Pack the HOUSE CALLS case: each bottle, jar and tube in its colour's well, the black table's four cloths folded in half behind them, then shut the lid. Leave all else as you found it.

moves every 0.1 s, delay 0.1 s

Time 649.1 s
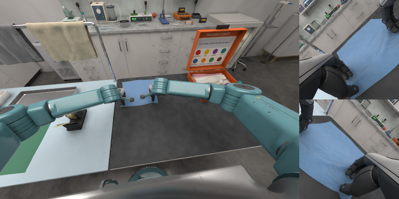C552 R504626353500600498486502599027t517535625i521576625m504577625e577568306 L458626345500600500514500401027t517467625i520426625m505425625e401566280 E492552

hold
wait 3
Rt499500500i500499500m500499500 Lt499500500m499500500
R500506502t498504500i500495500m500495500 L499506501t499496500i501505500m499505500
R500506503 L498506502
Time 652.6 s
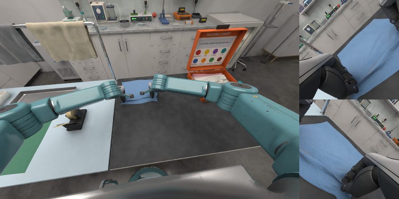C552 R504626358500600498486502599000t515536624i521550625m506548625e574568306 L457626350500600500514500401000t516467625i521455624m506457623e403566281 E492552

R501501499500501500500 L500500500
R501498499 L500497499
R500494499 L500493499
R500490499501500500500 L499490500
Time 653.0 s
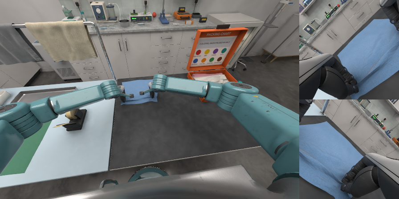C552 R504626357500600498486502599000t515537624i521550625m506548625e575567306 L458625349500600500514500401000t516467625i521454624m506456624e403565281 E492552

R500489500 L499489500
R500490500 L500489500
R500490499501500500500 L500489501
R500490499 L500490501
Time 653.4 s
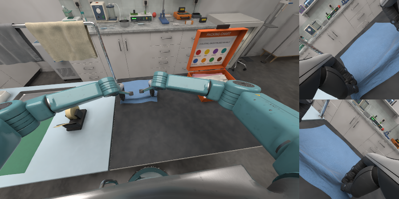C552 R504621357500600499486501599000t515537624i521550625m506548625e575566306 L458621349500600500514500401000t516467625i521454624m506456624e402564281 E492552

R500491500 L500491500
R500493500 L500492500
R500496500 L500495501
R500498500 L500497501
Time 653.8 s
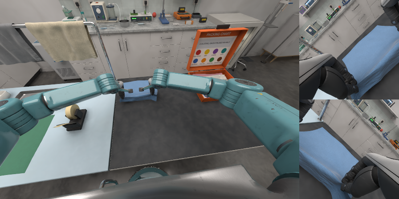C552 R504618357500600500486500599000t515537624i521550625m506548625e576565307 L458617350500600500514500401000t516467625i521454624m506456624e402562282 E492552

R500499500 L500499500
hold
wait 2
R500499500 L500499500
R500496501 L500496501
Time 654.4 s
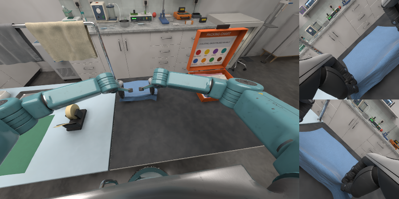C552 R504617357500600500487500599000t515537624i521550625m506548625e576564307 L458616350500600500514500401000t516467625i521454624m506456624e402562282 E492552

R500492501 L500491502
R500488502 L500487502
R500483503 L500483503
R499479504 L499479504e499487504
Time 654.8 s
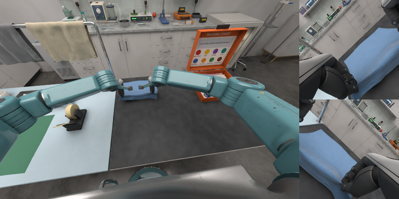C552 R503614358500600500487500599000t515537624i521550625m506548625e576563307 L458613350500600500514500401000t516467625i521454624m506456624e402560282 E492552

R499478504 L499477504e499485504
R499478504 L499477505
R499478504e499486505 L499477505500501500500
R499478505 L500478505t503467485
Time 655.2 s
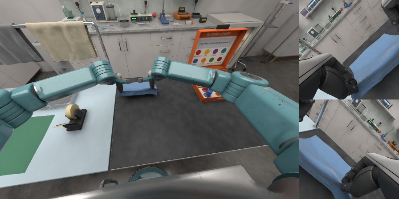C552 R503605359500600500487500599000t515537624i521550625m506548625e576559309 L457604352500600500514500401000t516467625i521454624m506456624e401555284 E492552

R499478506 L499477506
R499477506 L499477506
R499477506 L499477506
R500478506 L499478507
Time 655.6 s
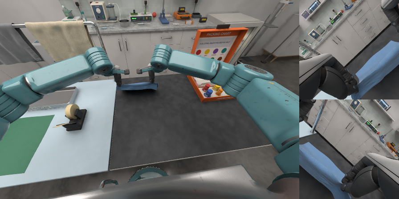C552 R503595361500600500487500599000t515537624i521550625m506548625e575553311 L457594354500600500513500401000t516467625i521454624m506456624e402550285 E492552

R500478506 L499478507
R500478505 L500478506e503486503
R500478503 L500477504e503486503
R499477502 L499477503e502487502
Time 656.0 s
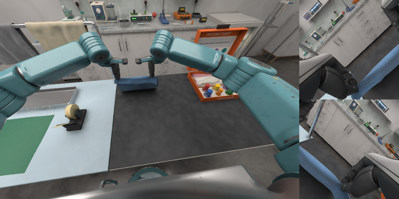C552 R503586364500600499487501599000t515537624i521550625m506548625e573549312 L457585357500600500513500401000t516467625i521454624m506456624e403546287 E492552

R499478501 L499477502e501487502
R500477500 L500477502
R501477499 L500477501
R500476499 L500476501
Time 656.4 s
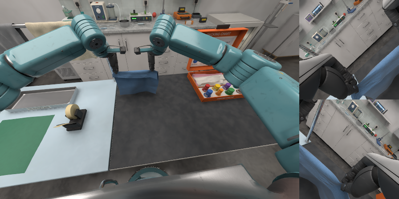C552 R502576364500600500487500599000t515537624i521550625m506548625e572544312 L457575358500600500513500401000t516467625i521454624m506456624e404540288 E492552

R500477499 L500477500
R500477499e500485500 L500477499
R501477497 L500477498
R501478496 L500478497
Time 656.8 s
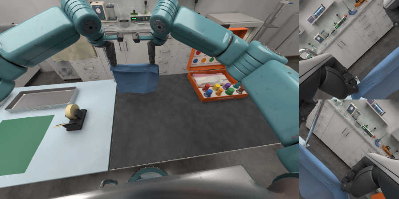C552 R502566364500600500486500599000t515537624i521550625m506548625e571538313 L457565358500600500513500401000t516467625i521454624m506456624e405535288 E492552

R500481496 L501482496
R500485496 L501485496
R500490497 L500490498
R500494498 L500494499
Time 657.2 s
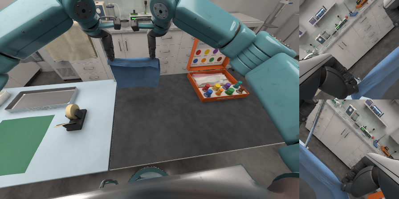C552 R503558362500600500487500599000t515537624i521550625m506548625e571534313 L457557357500600500513500401000t516467625i521454624m506456624e406531289 E492552

hold
L500499500
hold
hold
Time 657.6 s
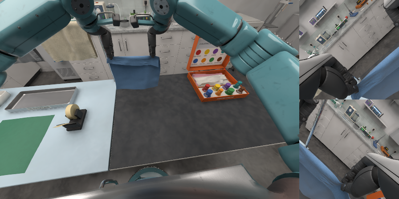C552 R503557362500600500487500599000t515537624i521550625m506548625e571533313 L457555356500600500513500401000t516467625i521454624m506456624e406531289 E492552

hold
hold
hold
hold
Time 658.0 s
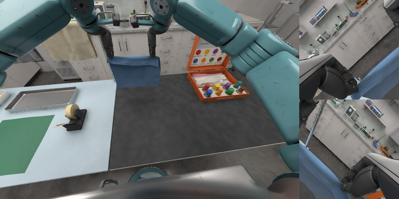C552 R503557362500600500487500599000t515537624i521550625m506548625e571533313 L457555356500600500513500401000t516467625i521454624m506456624e406531289 E492552

hold
hold
hold
hold
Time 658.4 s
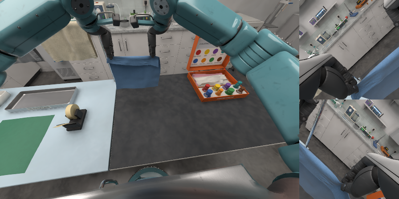C552 R503557362500600500487500599000t515537624i521550625m506548625e571533313 L457555356500600500513500401000t516467625i521454624m506456624e406531289 E492552

B500497500
B500492500
B500484500
B500475500
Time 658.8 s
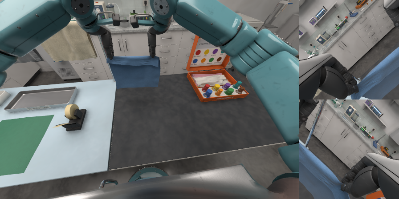C552 R503557362500600500487500599000t515537624i521550625m506548625e571533313 L457555357500600500513500401000t516467625i521454624m506456624e406531289 E492552

B501468500
B501461500
B501455499
B501449499
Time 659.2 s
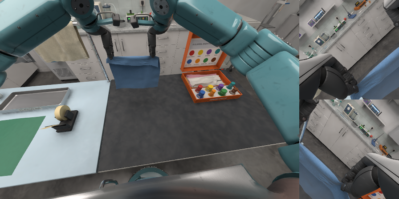C552 R503557362500600500487500599000t515537624i521550625m506548625e571533313 L457555356500600500513500401000t516467625i521454624m506456624e406531289 E492552

B501444500
B501440500
B501436500
B501433500
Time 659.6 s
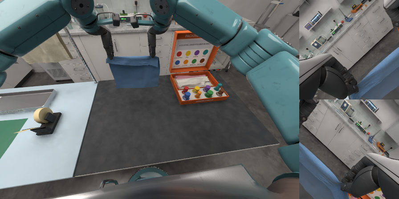C552 R503557362500600500487500599000t515537624i521550625m506548625e571533313 L457555356500600500513500401000t516467625i521454624m506456624e406531289 E492552

B501431500
B501430499
B501430499
B501430500
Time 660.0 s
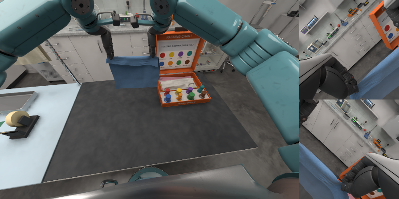C552 R503557362500600500487500599000t515537624i521550625m506548625e571533313 L457555356500600500513500401000t516467625i521454624m506456624e406531289 E492552

B501432500
B501435499
B501438499
B501441500
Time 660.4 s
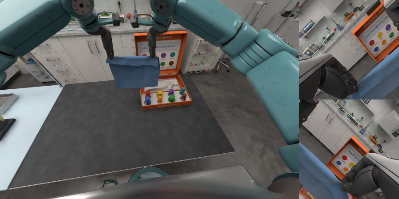C552 R503557362500600500487500599000t515537624i521550625m506548625e570533313 L457555356500600500513500401000t516467625i521454624m506456624e405531289 E492552

B501446500
B501452500
B501458500
B500465500
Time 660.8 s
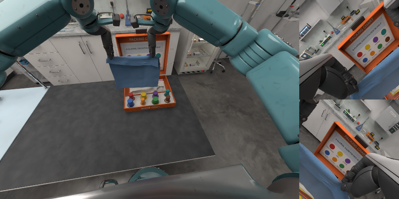C552 R503557362500600500487500599000t515537624i521550625m506548625e570533313 L457555356500600500513500401000t516467625i521454624m506456624e405531289 E492552

B500472500
B500479500
B500487500
B500494500
